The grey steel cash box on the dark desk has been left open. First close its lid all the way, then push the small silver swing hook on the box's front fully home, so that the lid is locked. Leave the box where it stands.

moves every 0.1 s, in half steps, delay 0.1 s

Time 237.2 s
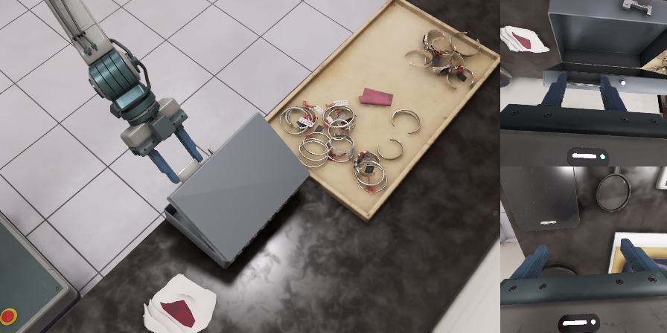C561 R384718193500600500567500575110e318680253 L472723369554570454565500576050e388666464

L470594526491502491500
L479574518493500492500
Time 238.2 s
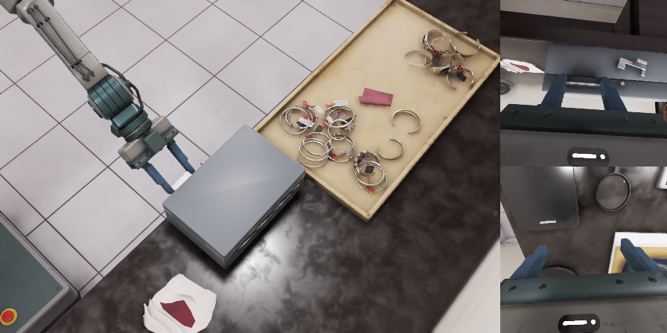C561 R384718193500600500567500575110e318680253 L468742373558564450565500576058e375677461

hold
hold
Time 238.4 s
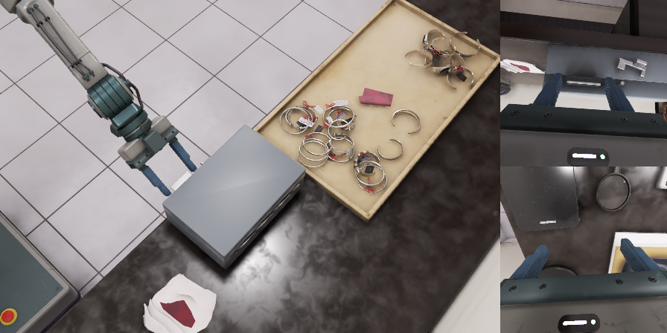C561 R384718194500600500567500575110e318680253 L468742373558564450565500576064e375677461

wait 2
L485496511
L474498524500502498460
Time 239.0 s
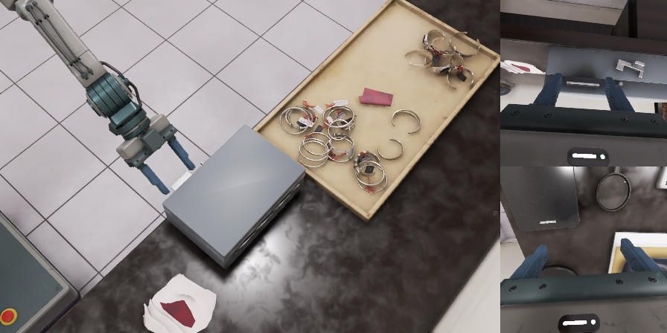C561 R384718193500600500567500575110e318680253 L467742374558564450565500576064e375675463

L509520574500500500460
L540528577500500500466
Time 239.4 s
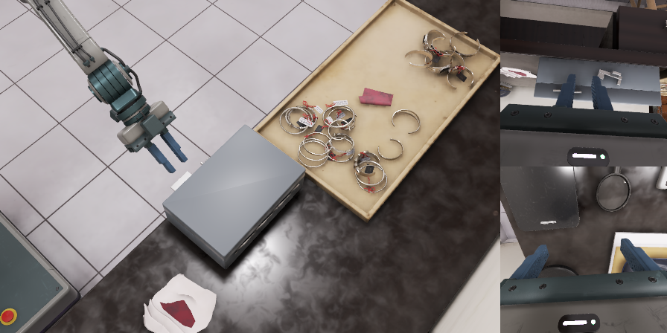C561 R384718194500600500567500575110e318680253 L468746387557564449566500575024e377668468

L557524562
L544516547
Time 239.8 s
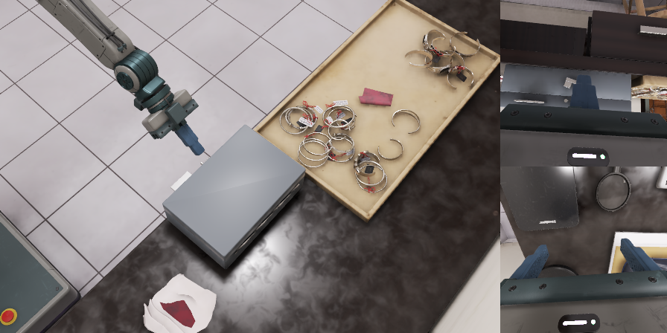C561 R384718193500600500567500575110e318680253 L478750396558564449566500575000e380669466

hold
hold
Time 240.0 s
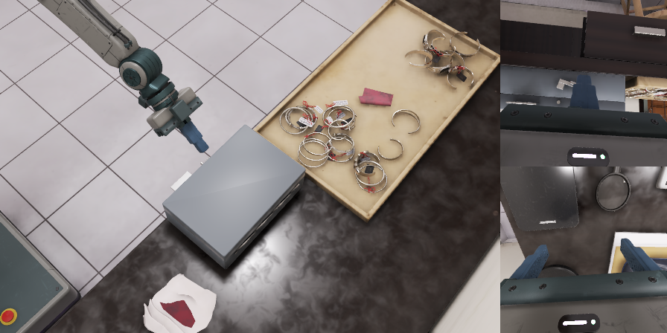C561 R384718194500600500567500575110e318680253 L479751397558564449566500575000e380669466

hold
hold
L507508489
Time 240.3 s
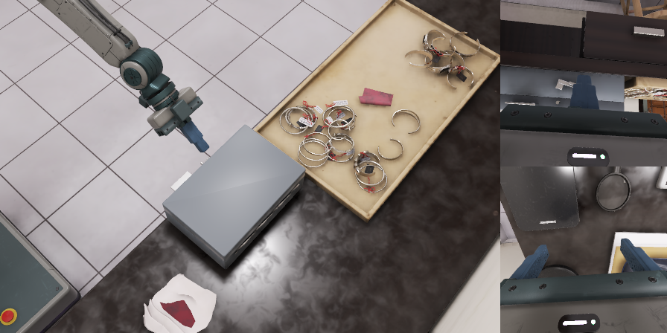C561 R384718193500600500567500575110e318680253 L479751398558564449566500575000e380669466

L519518481
L522518476
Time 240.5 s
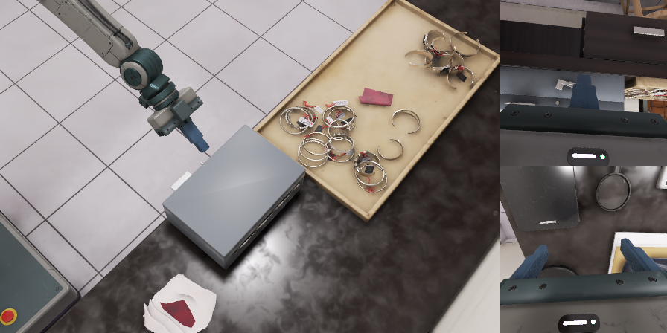C561 R384718193500600500567500575110e318680253 L479752397558564449566500575000e380672464

L518512479
L511496487
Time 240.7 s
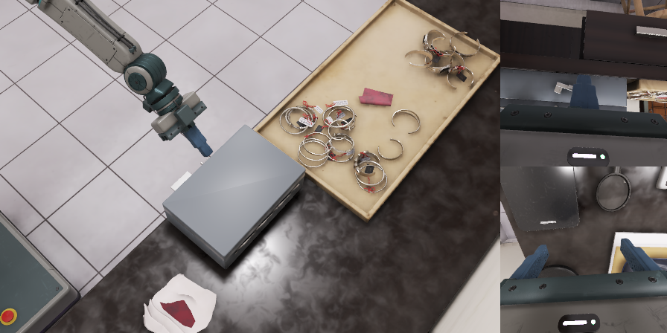C561 R384718193500600500567500575110e318680253 L482754395558564449566500575000e380675461

L503484492
L498474496
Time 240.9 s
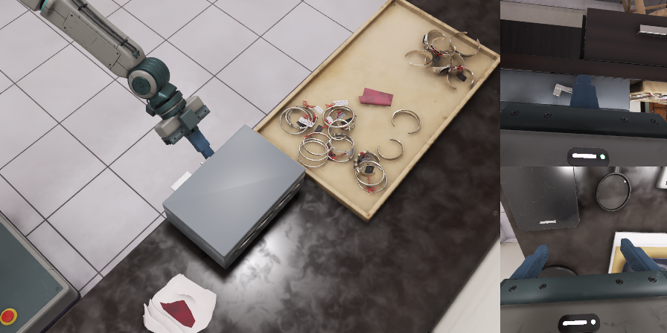C561 R384718193500600500567500575110e318680253 L483754394558564449566500575000e381675460

L496470494
L491470491
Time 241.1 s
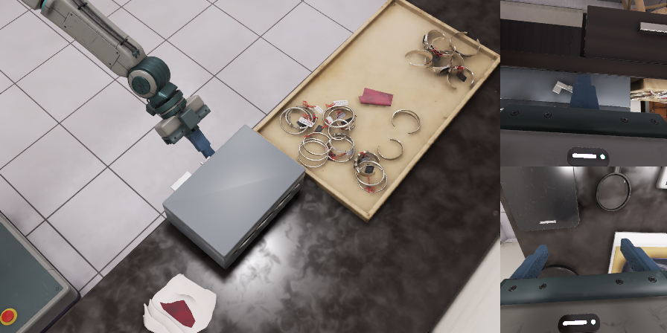C561 R384718194500600500567500575110e318680253 L483752394558564450566500575000e381674461

L489472489
L487474485
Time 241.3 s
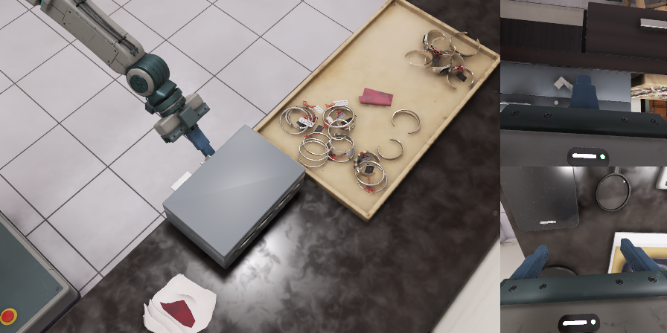C561 R384718194500600500567500575110e318680253 L482750393558564450566500575000e381672463

L485476483
L483480481
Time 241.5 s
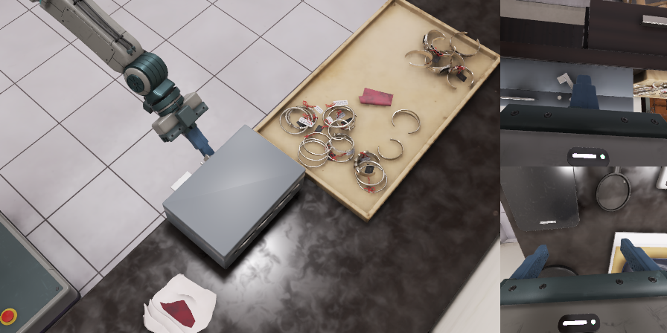C561 R384718193500600500567500575110e318680253 L481748392558564450566500575000e381671464

L483486483
L487492487
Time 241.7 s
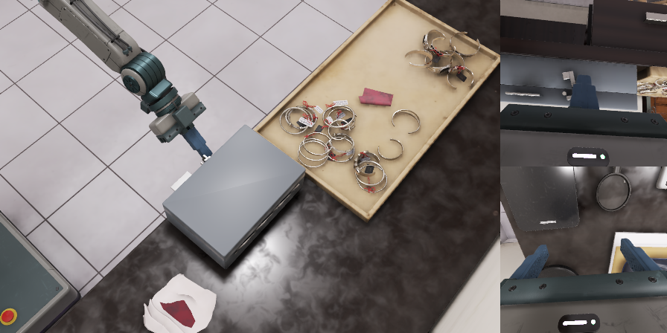C561 R384718193500600500567500575110e317680252 L480747390558564450566500575000e381670464

hold
hold
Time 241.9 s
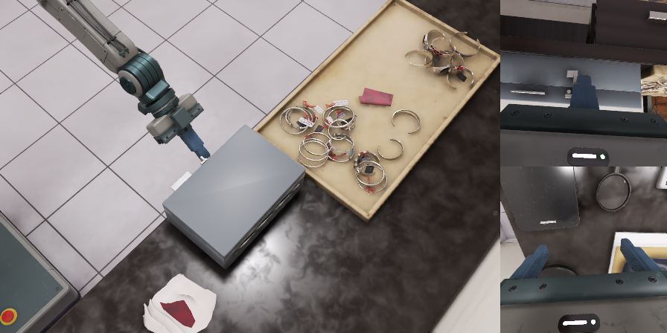C561 R384718193500600500567500575110e318680253 L480746390558564450566500575000e381670464

hold
hold
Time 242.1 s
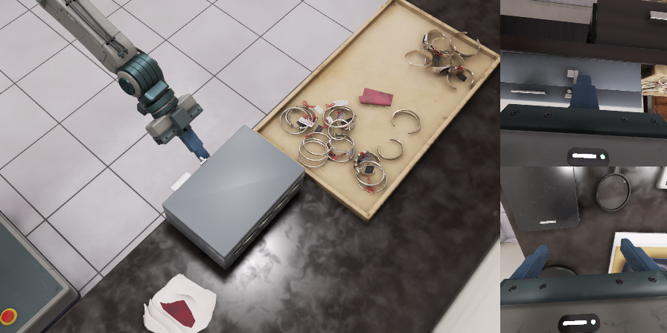C561 R384718194500600500567500575110e318680253 L479746390558564450566500575000e381670464

L493496509
L487492519
L472484534
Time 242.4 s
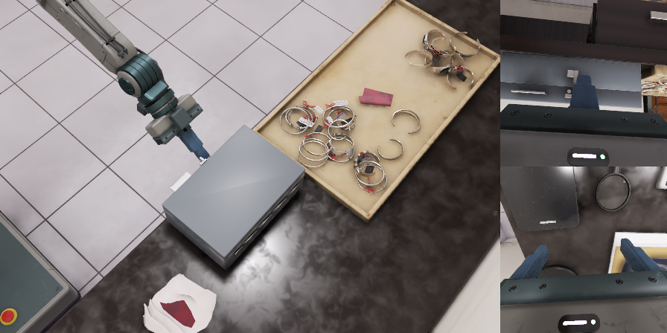C561 R384718193500600500567500575110e318680253 L479746390558564450566500575000e381669465

L459472539500498500540
L448464528500500500540
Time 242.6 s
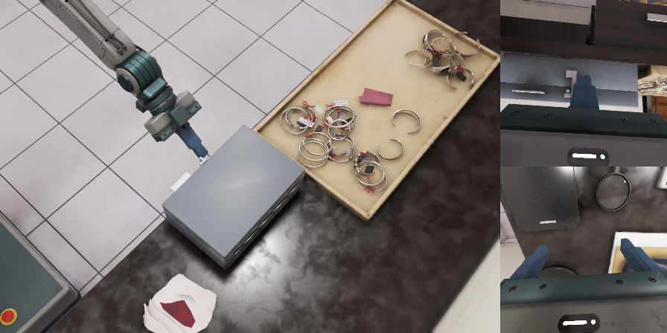C561 R384718193500600500567500575110e318680253 L477745393558564450566500576000e381664469

L445458510500500500540
L444456496500500500540
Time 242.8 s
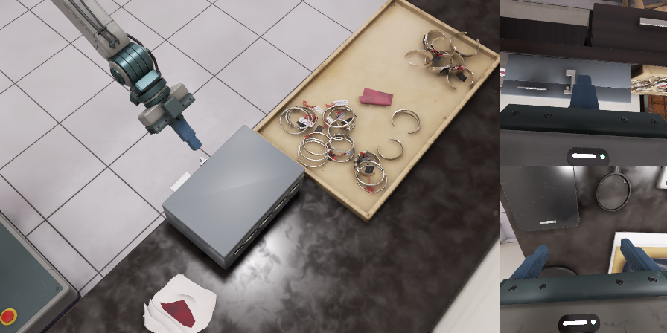C561 R384718193500600500567500575110e317680253 L474743395558564450565500576000e381661471

L443454486500500500540
L442450480500500500540
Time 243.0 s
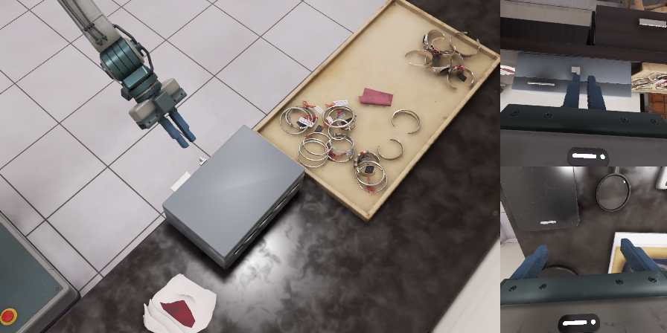C561 R384718194500600500567500575110e318680253 L469740395558565450565500576032e383652475

L451452482498500500540
L467466488498500500540
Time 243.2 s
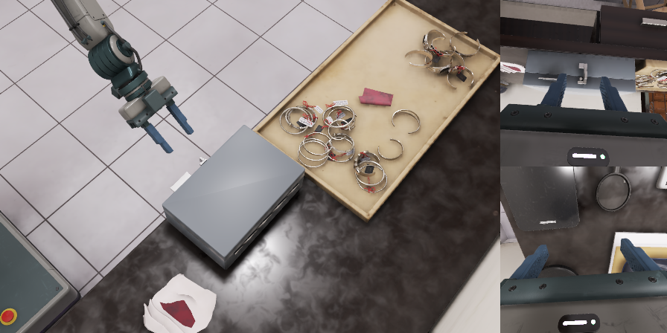C561 R384718193500600500567500575110e318680253 L466737394558565451565499576061e384649476

L484480495498500500530
hold
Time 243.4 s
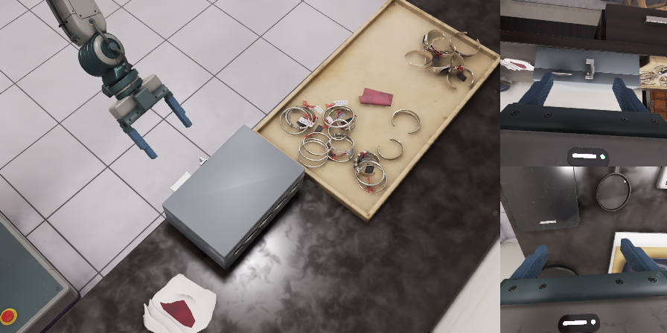C561 R384718193500600500567500575110e318680253 L462733393558564450565500576109e387642478

L496494500
hold
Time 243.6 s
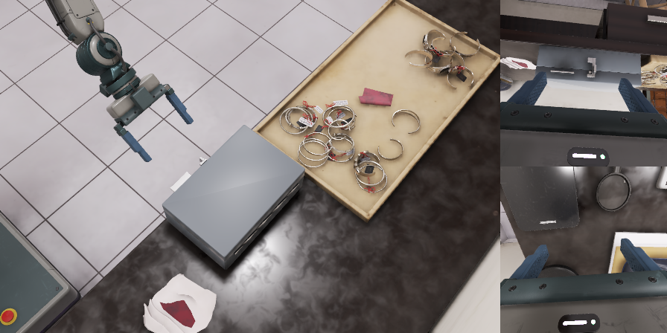C561 R384718193500600500567500575110e318680253 L462733392558564450565500576110e387642478

hold
hold
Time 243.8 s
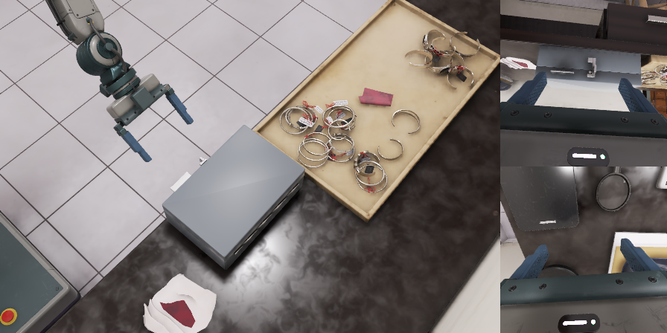C561 R384718193500600500567500575110e318680253 L462733392558564450565500576110e387642478

hold
hold
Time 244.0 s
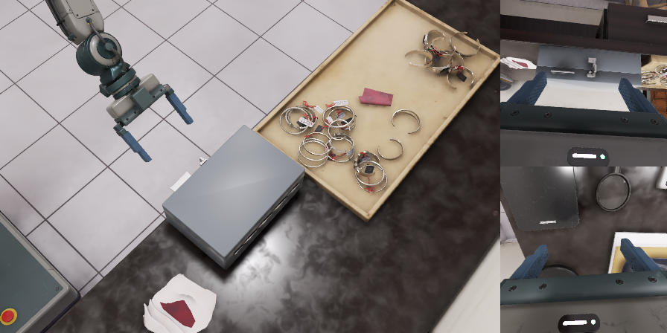C561 R384718193500600500567500575110e318680253 L462733392558564450565500576110e387642478

hold
hold
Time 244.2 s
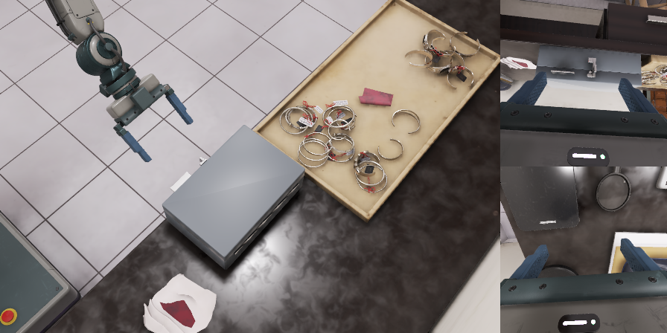C561 R384718193500600500567500575110e318680253 L462733392558564450565500576110e387642478

hold
hold
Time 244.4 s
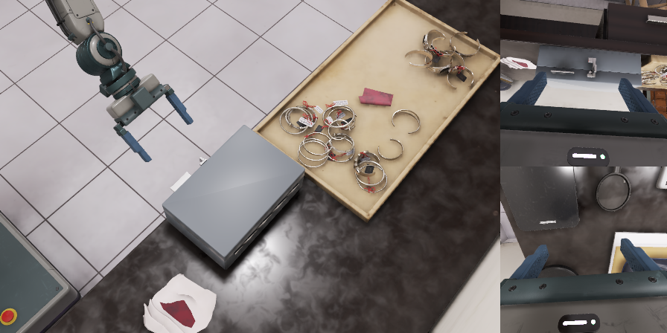C561 R384718193500600500567500575110e318680253 L462733392558564450565500576110e387642478

done
